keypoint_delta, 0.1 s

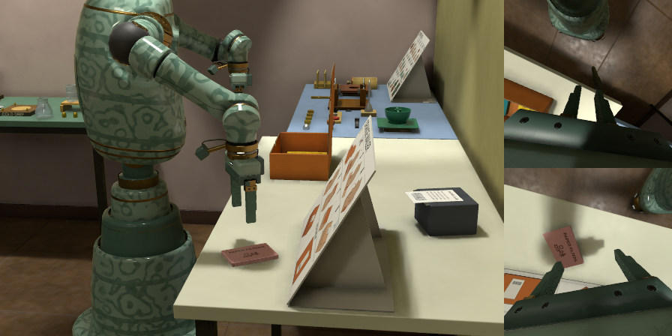R -29 523 1399, 0 100 1, -31 -1 95, 94. L -54 472 2201, -1 100 0, -12 0 99, 26. Base. Camera 610, -1 29 96, 100 2 0

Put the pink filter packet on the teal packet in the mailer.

R488504449505501501496501498 L500500500 B500500500
